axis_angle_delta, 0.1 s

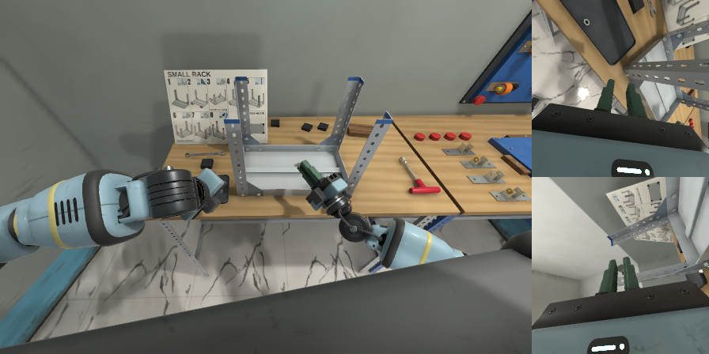R 517 -192 164, 88 41 24, 11 31 -94, 12. L 472 70 149, 57 -17 -81, 44 -76 47, 22. Base. Head -10 49. Camera 140 -14 577, 65 -11 -75, -17 -99 0

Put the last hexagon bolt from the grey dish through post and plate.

right position: 0.1 0.1 -0.1; rotation: 0.68 -0.48 -0.55 0.1; gripper: 0.0
left position: 1.5 5.3 -1.3; rotation: 0.56 0.18 -0.81 14.2
base: 0.0 0.0 0.0
head: -0.2 0.0
